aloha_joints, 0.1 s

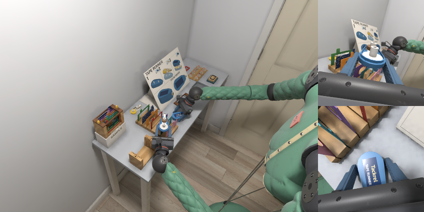R joints 7 47 -28 109 -126 60 -19, 662 -300 17, 34 39 -85, 75 -66 -1, 67. L joints -2 7 -17 110 -95 48 -71, 645 -52 172, 41 -91 5, -91 -41 0, 56. Torso joints 851. Camera 373 588 1048, 30 -63 -71, -88 -47 4
[-0.031, 0.114, -0.292, 1.917, -1.650, 0.836, -1.244, 0.51, 0.121, 0.816, -0.481, 1.898, -2.203, 1.045, -0.326, 0.61, 0.851]

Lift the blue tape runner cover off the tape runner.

[-0.031, 0.114, -0.292, 1.917, -1.649, 0.836, -1.245, 0.42, 0.124, 0.823, -0.477, 1.911, -2.197, 1.055, -0.317, 0.61, 0.851]
